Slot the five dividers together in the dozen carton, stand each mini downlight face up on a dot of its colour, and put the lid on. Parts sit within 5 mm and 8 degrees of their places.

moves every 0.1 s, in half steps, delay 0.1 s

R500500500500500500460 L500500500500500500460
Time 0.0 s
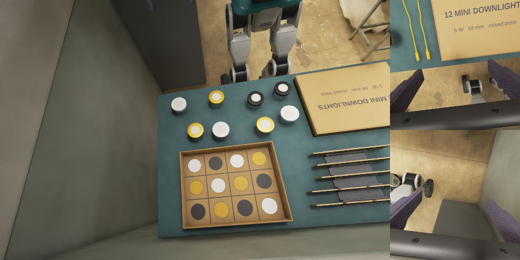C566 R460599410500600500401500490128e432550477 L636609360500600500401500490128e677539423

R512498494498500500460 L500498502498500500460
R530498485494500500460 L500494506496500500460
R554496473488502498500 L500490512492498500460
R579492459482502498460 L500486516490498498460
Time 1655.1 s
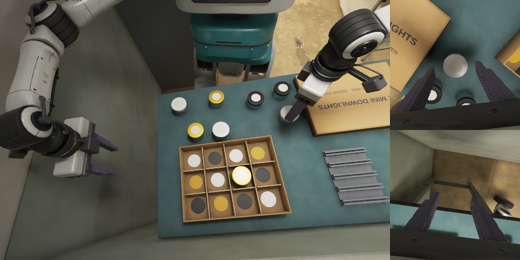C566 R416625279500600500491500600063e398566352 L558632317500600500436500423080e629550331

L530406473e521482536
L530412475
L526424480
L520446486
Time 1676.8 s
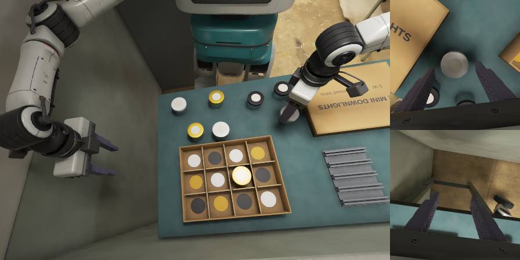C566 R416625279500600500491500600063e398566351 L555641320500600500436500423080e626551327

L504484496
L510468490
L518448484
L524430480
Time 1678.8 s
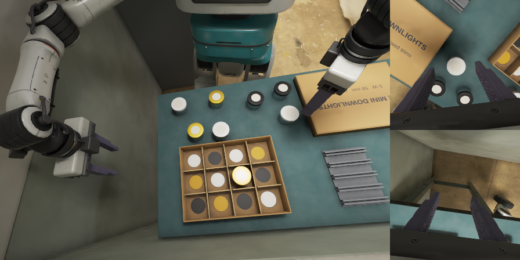C566 R416625279500600500491500600063e398566352 L561619315500600499436500423080e633547337

L470586525
L480574518
L488556510
L494540504
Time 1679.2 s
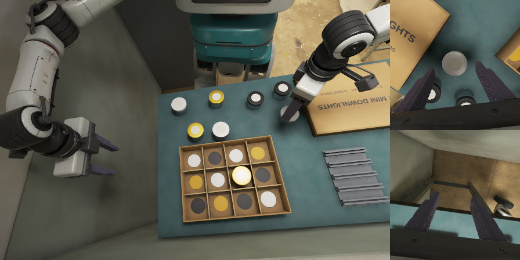C566 R416625279500600500491500600063e398566351 L555637320500600499436500423080e628549329

L498520502
hold
hold
hold
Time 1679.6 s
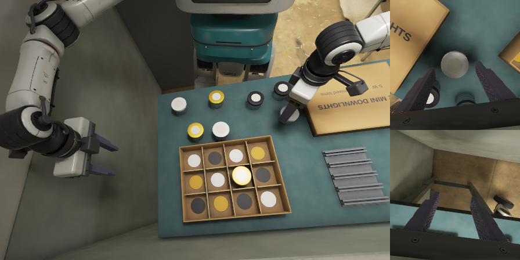C566 R416625279500600500491500600063e398566352 L555641320500600499436499423080e626551327

L504484494
L510466490e510486518
L518446486e521482530
L524430482
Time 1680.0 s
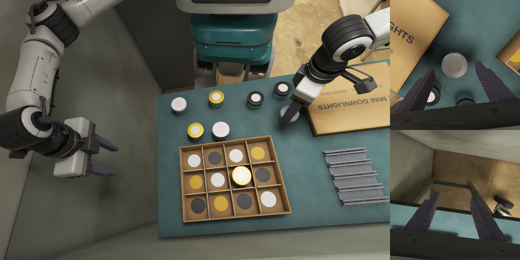C566 R416625279500600500491500600063e398566352 L556636318500600499436499423080e628550329

L530414475
L532406473
L530412477
L526426480502500498500
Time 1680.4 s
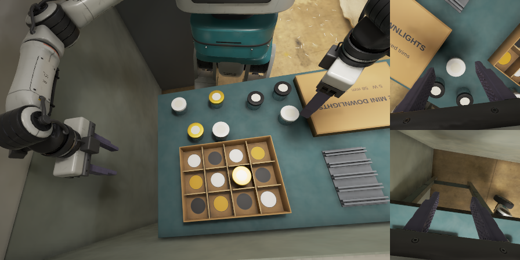C566 R416625279500600500491500600063e398566352 L563617313499600499436499423080e634548338

L518446484
L512464490e500488506
L506482496e500488506
L502494498
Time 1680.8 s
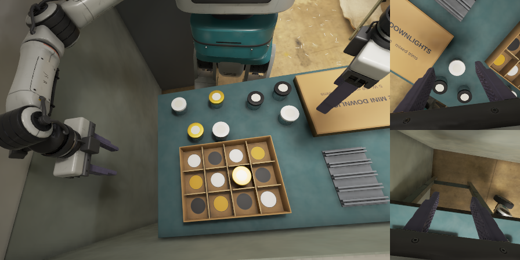C566 R416625279500600500491500600063e398566352 L566606310500600500436500423080e635546340

hold
hold
L494516506
L486534512
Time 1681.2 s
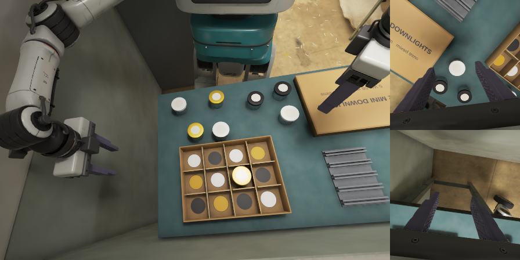C566 R416625279500600500491500600063e398566352 L566606310500600500436500423080e635545340

L478554518
L470570523
L466584527
L466592529e475506464
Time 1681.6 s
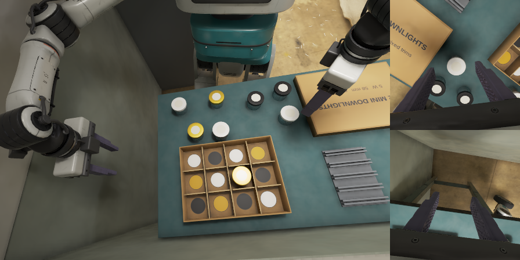C566 R416625279500600500491500600063e398566351 L561619315501600500436500423080e633547337

L472586524e477508466
L478574518e477512468
L488556510
L494538504
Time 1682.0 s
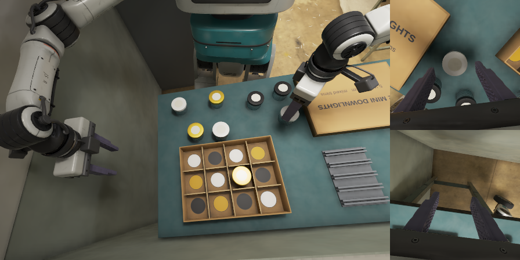C566 R416625279500600500491500600063e398566351 L555637319501600500436500423080e627549329

L498520502
hold
hold
hold
L506484496
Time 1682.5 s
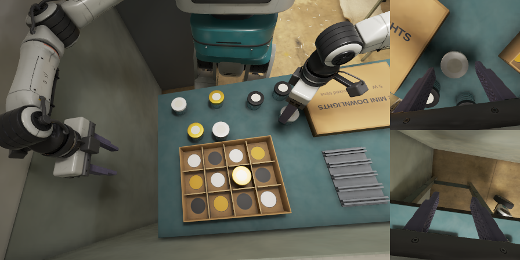C566 R416625279500600500491500600063e398566351 L555641320500600500436500423080e626550327

L512468490
L518446484
L524430482
L528414476e527482540
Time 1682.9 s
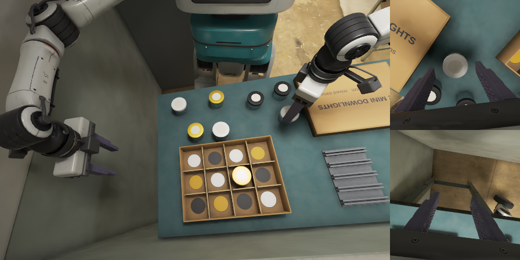C566 R416625279500600500491500600063e398566352 L557634318500600500436500423080e629550331

L530406473
L530412475
L526426480
L520444486
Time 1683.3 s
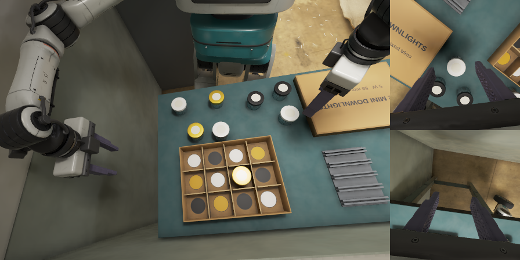C566 R416625279500600500491500600063e398566352 L563615313500600500436499423080e634547339

L512464490
L506482494
hold
hold
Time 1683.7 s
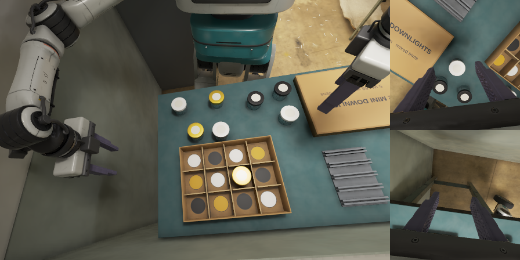C566 R416625279500600500491500600063e398566352 L566606310500600500436500423080e635546340

hold
L492516506
L486534512
L478554518e494502488
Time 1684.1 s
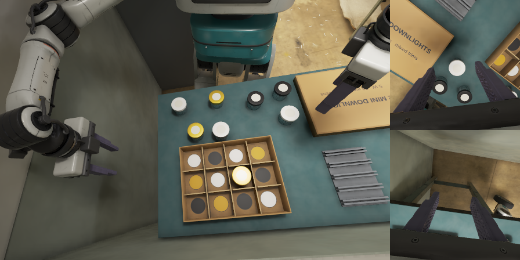C566 R416625279500600500491500600063e398566352 L565608311500600500436500423080e635546340

L470570525e490500482
L466584529e484504472
L464592529e475508462
L470586525e475512462
